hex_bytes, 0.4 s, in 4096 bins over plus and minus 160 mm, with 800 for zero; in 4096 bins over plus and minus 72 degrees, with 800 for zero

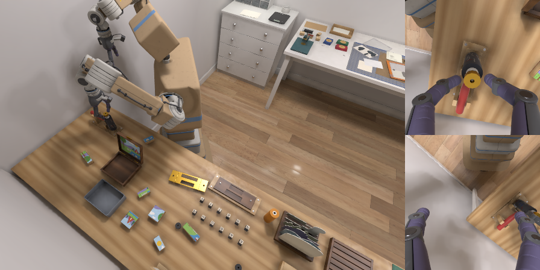R -450 651 939, 0 100 0, 15 0 -99, 126, tips 0 -74 146, 0 74 147. L -493 801 703, 0 100 -1, -24 -1 -97, 34, tips 0 26 146, 0 -25 147. Base. Camera 945, 2 81 58, 100 -3 0

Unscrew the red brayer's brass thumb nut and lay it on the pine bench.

80080080080080080000080080080080080080080A7FF8048037FED12BA9800800800800800800800800800
